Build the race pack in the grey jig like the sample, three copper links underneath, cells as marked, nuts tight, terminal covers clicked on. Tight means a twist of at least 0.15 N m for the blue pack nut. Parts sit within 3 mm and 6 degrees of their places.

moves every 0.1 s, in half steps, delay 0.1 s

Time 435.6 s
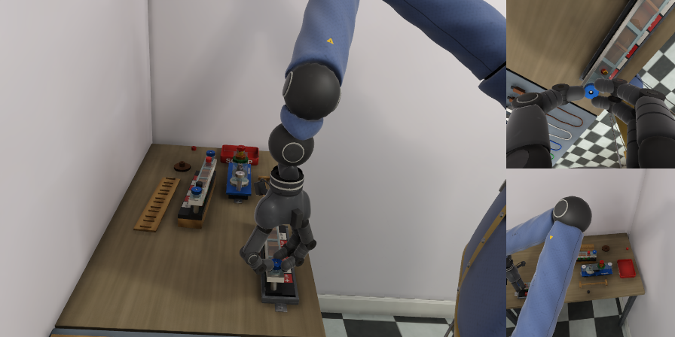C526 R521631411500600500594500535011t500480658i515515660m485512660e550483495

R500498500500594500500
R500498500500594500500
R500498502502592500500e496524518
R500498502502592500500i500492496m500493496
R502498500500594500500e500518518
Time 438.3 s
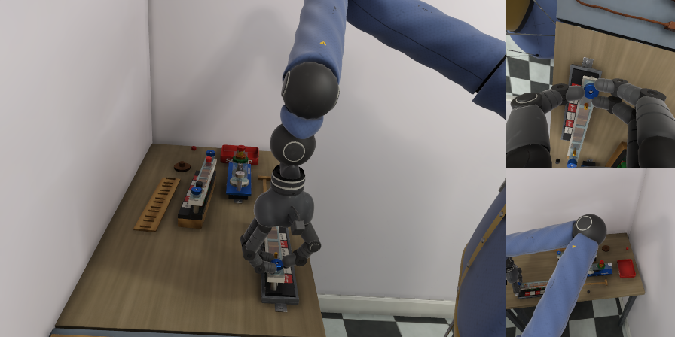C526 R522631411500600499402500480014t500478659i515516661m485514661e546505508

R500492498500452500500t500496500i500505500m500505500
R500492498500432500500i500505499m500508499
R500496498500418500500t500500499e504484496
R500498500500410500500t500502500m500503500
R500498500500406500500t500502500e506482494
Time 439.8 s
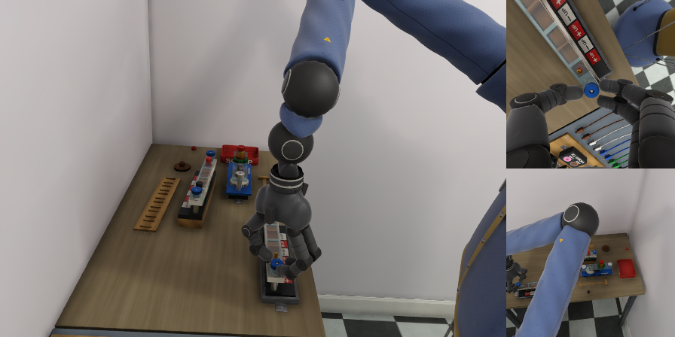C526 R521631411500600500589500455022t500477659i515522660m485522660e549488499

R500498496500406500500
R500498496500408500500e504480486
R502498496500408500500
R502498496500406500500e504480486
R502498496500406500500
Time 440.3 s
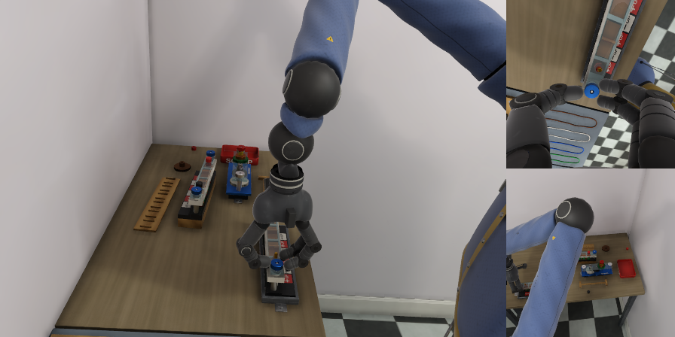C526 R521631411500600500591500542022t500477659i515522660m485522660e551482495

R502498498500406500500e506480486
R502498498500406500500
R500496496500406500500e506480484
R502498498500406498500
R502498496500406498500e506482486
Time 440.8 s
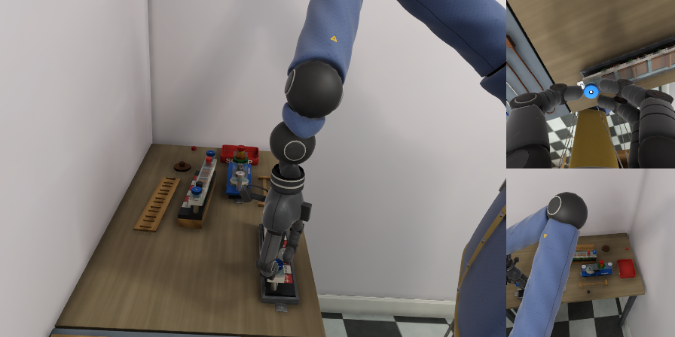C526 R521631411500600501522499598022t500477659i515522660m485522660e552476490

R500498498500406500500
R502498498500406500500e508480484
R502498498500408500500
R502498498498408500500e508482486
R502498500498406500500
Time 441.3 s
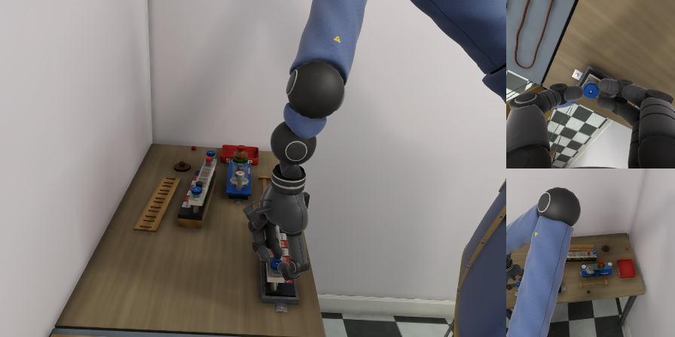C526 R522631411500600500437500578022t500477659i515522660m485522660e554470484

R502498500500406500500
R502498498500410500500e504484480
R502502498500420500500
R502506498500440500500
R500504498500468500500e500498490
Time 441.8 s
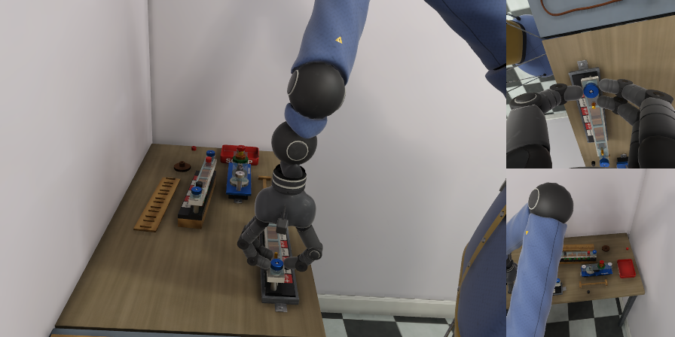C526 R522631411499600500401499512022t500477659i515522660m485522660e556466480

hold
hold
hold
Rt500505500i500495501m500495500
hold
Rt500499500i500495500m500494500
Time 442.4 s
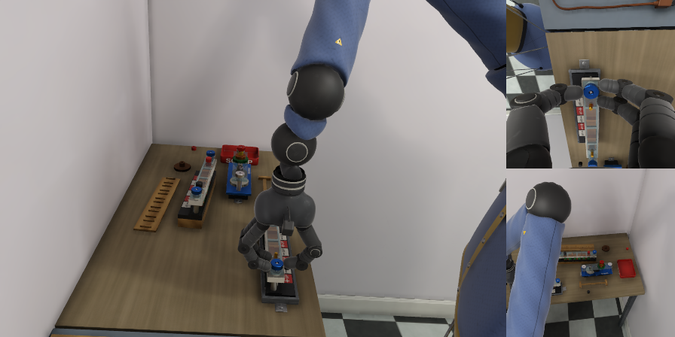C526 R522632411499600499400499507019t500479659i515520660m485520661e556466479

R500498498i500494500m500494500
Ri500499499m500494499
Rt500504498i500498498m500498498
Rt500509496i500496497m500496497
Rt500511495i500493497m500494496
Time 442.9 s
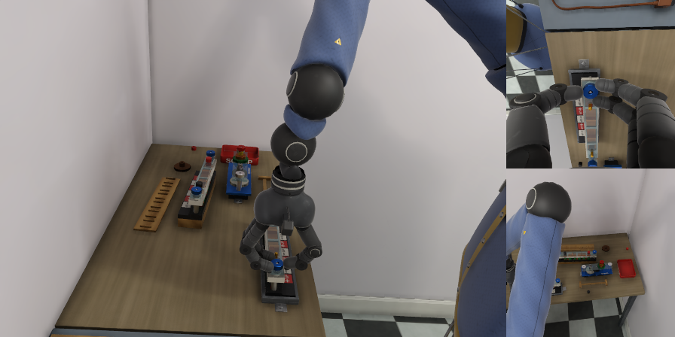C526 R522632411499600499400499507015t500478658i515516660m485515660e556466479

Rt500508496i500494497m500495497
Rt500508496i500493497m500493496
hold
Ri500492497
Rt500508496
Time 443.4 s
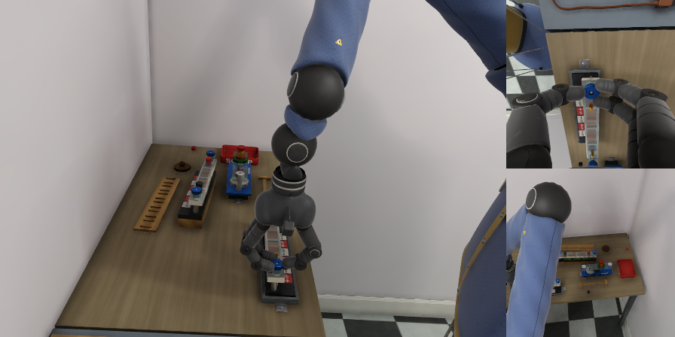C526 R522632411499600499400499507013t500480658i515516660m485514660e556466479

R500498498502504500500t500509496m500493496
R500498498502518500500m500492496
R500498498500536500500i500492496
R500498498500558500500
R500498498500578498500t500510495i500491496e492518518
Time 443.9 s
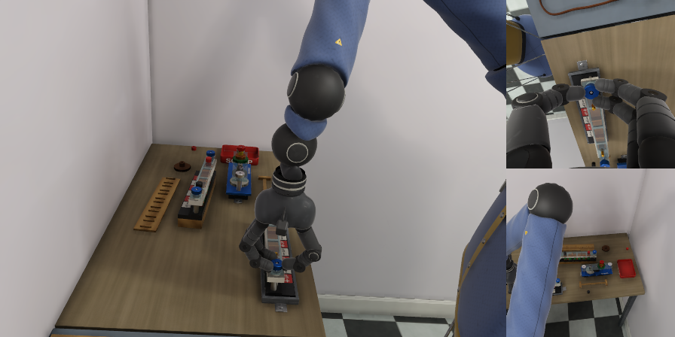C526 R522632411499600500406499534012t500480658i515516660m485514660e555468481

R500498496500588500500t500511495m500491495
R500498496502592500500i500490496
R500498498502594500500e492522520
R498498498500594500500t500512494i500491495m500490494
R498498498500594500500e492522522
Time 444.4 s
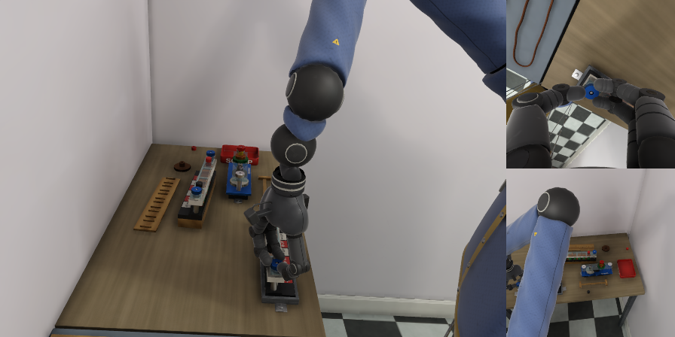C526 R522632411500600500466499594011t500481658i515514660m485514660e553473486

R498498498500594500500
R500498498500594500500
R500498498500594500500e496524522
R498498498502594500500
R498498498502594500500
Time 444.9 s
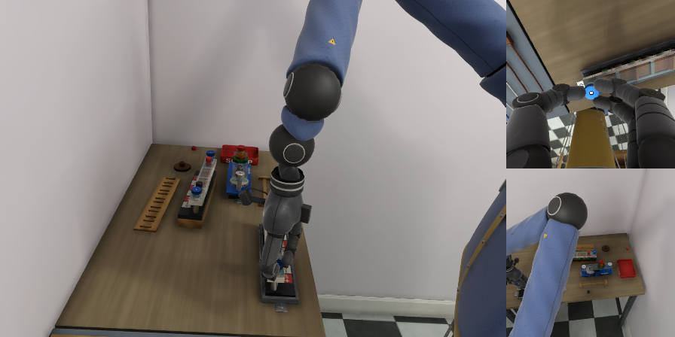C526 R521632411500600501553499585011t500481658i515514660m485515660e551479491

R498498500500594500500e496524524
R500498500500594502500t500509496i500493496m500490495
R500498500500594500500t500508496
R500498500500596500500t500510496i500492496m500489495e496524522
R500498500500596500500t500511495i500491495m500488494
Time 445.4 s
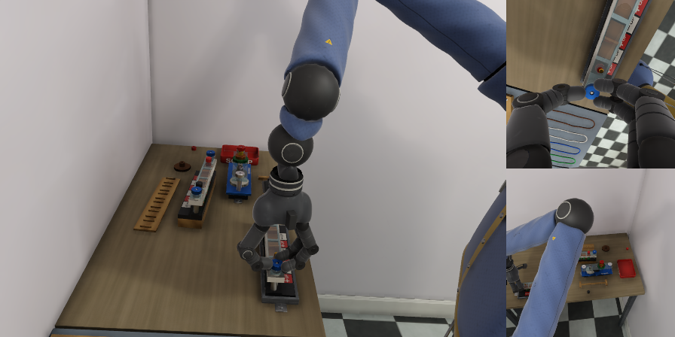C526 R521632411500600500599500511011t500481658i515513660m485517661e550485497

R502498496502594500500m500486493
R500498494502594500500i500495497m500485493e492522512
R500498496502594500500i500497497m500485492
R500498494500594500500e496524516
R500500496500596500500i500499500m500483491
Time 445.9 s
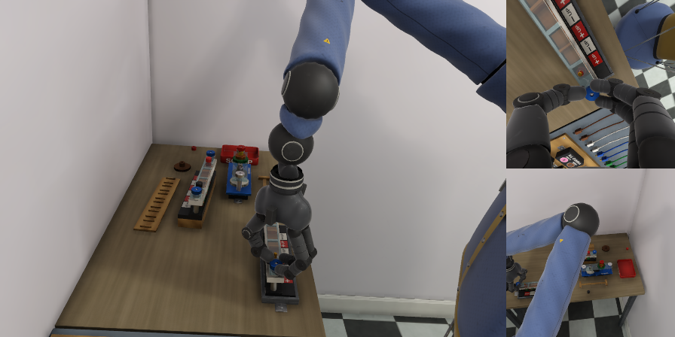C526 R521631412500600500571500429008t500482658i515507656m485518661e549491501

R502502496500596500500i500502502e496522514
R502502496500594500500t500510495i500503504m500481490
R500502494500594500500
R500502494500586500500i500507506m500482490
R500504496500564500500t500510495i500510508e496518506
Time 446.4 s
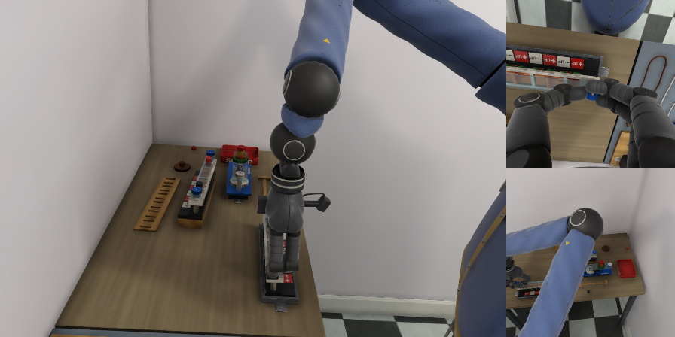C526 R522631412500600499498499400005t500483658i515501653m485520662e548496504

R500502496500542500500
R498502494500532500500i500513510m500481490
R498502494500532500500i500514510m500480489
R498502494500532500500m500479488
R498502494500532500500
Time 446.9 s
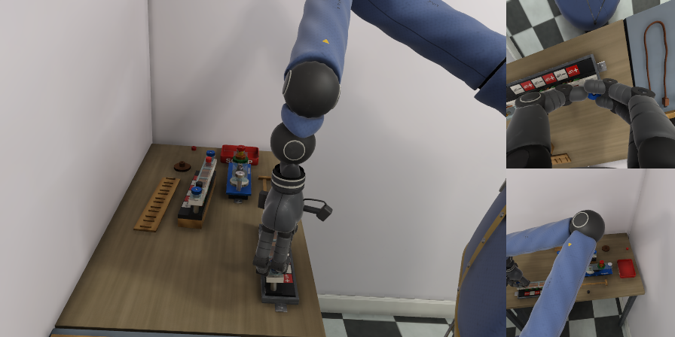C526 R522631412500600499458499409002t500485657i515499653m485519662e547499506

R498502496500532500500t500509495i500516510m500480488
R498504496502528500500e496506500
R498504496502526502500i500516511
R498504496500524502500
R498504496500524500500m500479486
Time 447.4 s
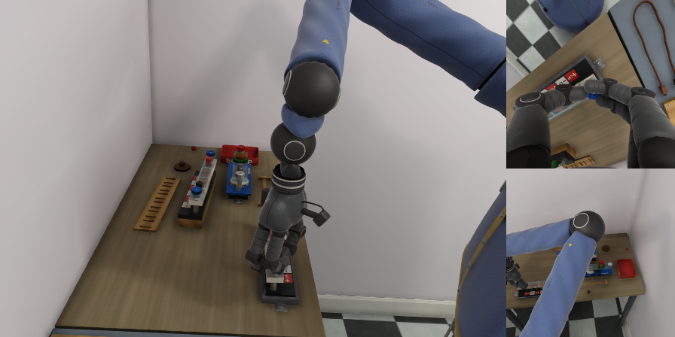C526 R522631411500600499437499423002t500485657i515500653m485520662e547500507

R498504496500524500500
R498504496502522502500
R498504496502514502500
hold
hold
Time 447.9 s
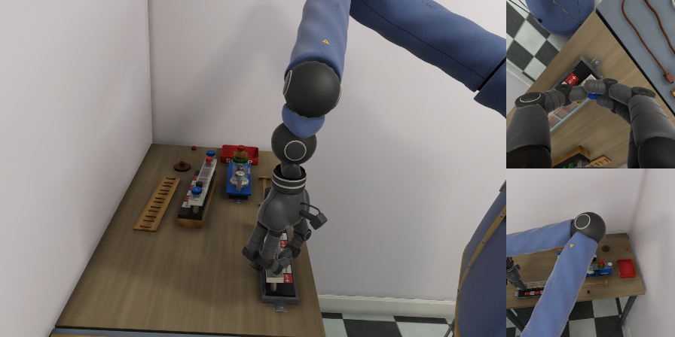C526 R522631411500600499426500432003t500485657i515500653m485520662e547502507

Rt500507496i500511508m500483490
R496502498t500502499i500504503m500494497
Rt500499500i500501500m500501500
Rt500498500i500503500m500502500
Rt500497500i500504501m500503500
Rt500496500i500506501m500504499
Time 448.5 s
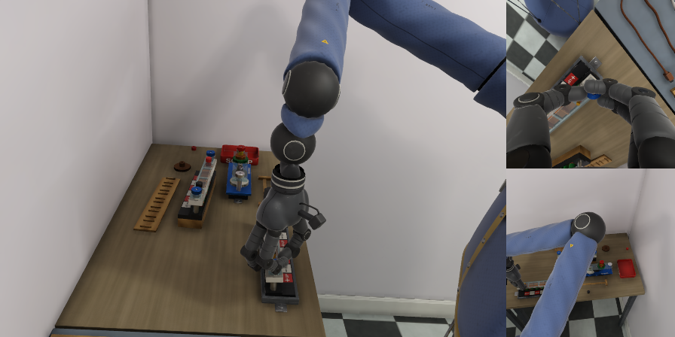C526 R522631411500600499426499433006t500482657i515500652m485523663e547502507

Rt500492501i500519506m500505498
R502500498500500500500t500495501i500524508m500502498
Rt500498501i500527510m500498499
Ri500523509m500495499
Ri500512504
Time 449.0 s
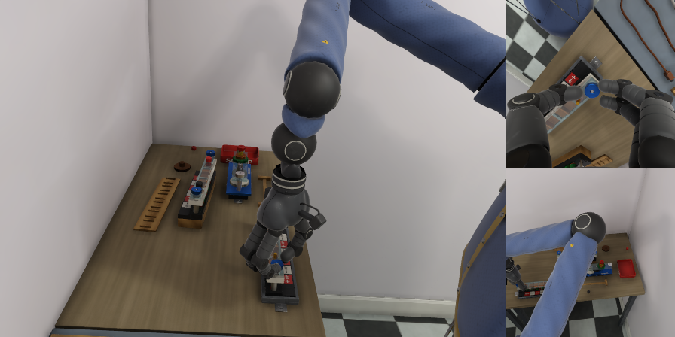C526 R522632411500600499425499433027t500477658i515528661m485524661e547502507

R500498496i500497500
Ri500491498
Ri500491498
hold
Rt500498500i500500499m500502500
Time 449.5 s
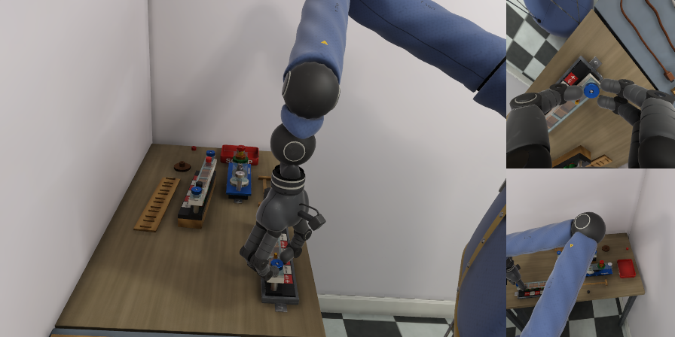C526 R522631411500600499426499433023t500477658i515523660m485522660e547502507

R502490498t500497500i500502500
R502476498m500502500e510482500
R500456500500494500500e520466504
R500436506500486500500
R502432524500480500500
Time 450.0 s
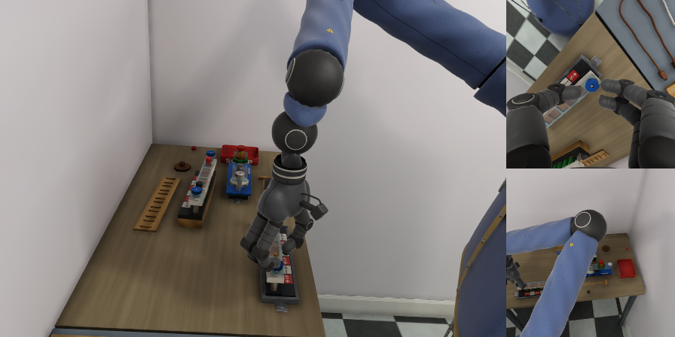C526 R522622412499600499429499429028t500474658i515524660m485524660e551494508

R505442544502474500500
R505462568502468498500e555472553
R507482588500462498500e565484569
R506498604500454498500
R508512612502446500500
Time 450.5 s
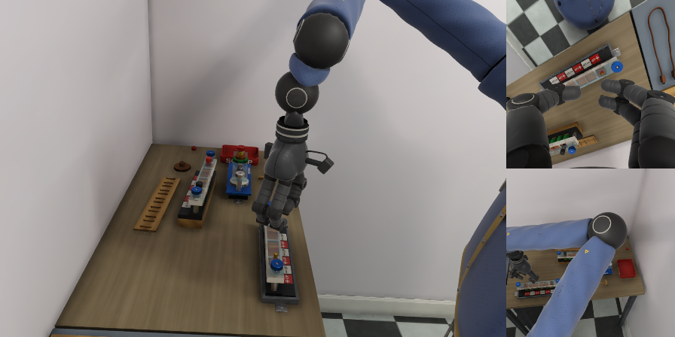C526 R523614433500600499457499410028t500474658i515524660m485524660e568488524

R508520616502444500500e571514577
R508520616502442500500e573512571
R508520616502442500500e573516567
R510520616502444500500e573518563
R510522616502450500500e573520559
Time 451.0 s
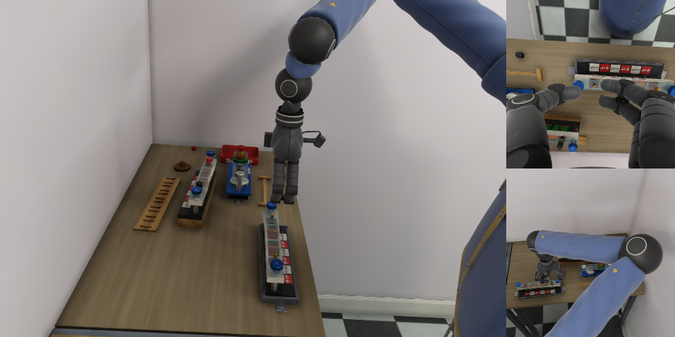C526 R525620463500600499505499400028t500474658i515524660m485524660e584491541

R508522616502454500500e571522555
R508524616502464500500e569526549
R508526614502476500500e565528545
R506532604502488500500e555532541
R507538590e541534533
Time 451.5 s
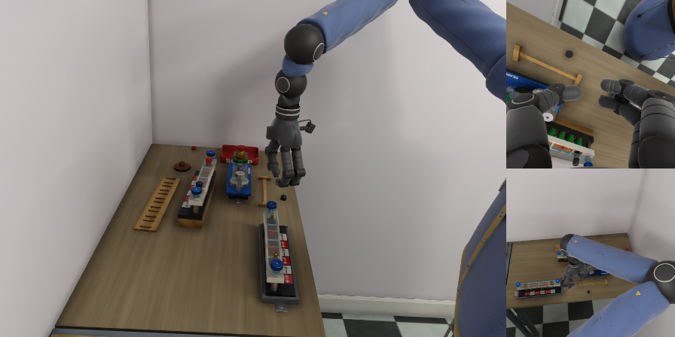C526 R528628499500600499539499408028t500474658i515524660m485524660e608499558

R505538560
R502532528
R500520508
hold
hold
